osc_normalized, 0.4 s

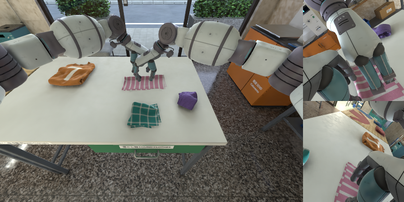R 784 38 866, 0 1 -100, 6 100 1, 44, tips 21 26 153, 30 90 155, 6 90 155. L 867 57 870, 0 -3 -100, -7 100 -3, 42, tips 21 -26 153, 29 -89 155, 5 -89 155. Base. Head 0 48. Camera 246 0 1270, 67 0 -74, 0 -100 0

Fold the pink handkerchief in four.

[0.017, 0.061, -0.119, -0.023, 0.001, 0.081, 0.26, 0.000, 0.000, 0.000, 0.000, 0.000, 0.000, 0.000, 0.000, 0.000, 0.005, -0.068, -0.108, 0.032, 0.004, -0.104, 0.29, 0.000, 0.000, 0.000, 0.000, 0.000, 0.000, 0.000, 0.000, 0.000, 0.000, 0.000, 0.000, 0.000, 0.000]
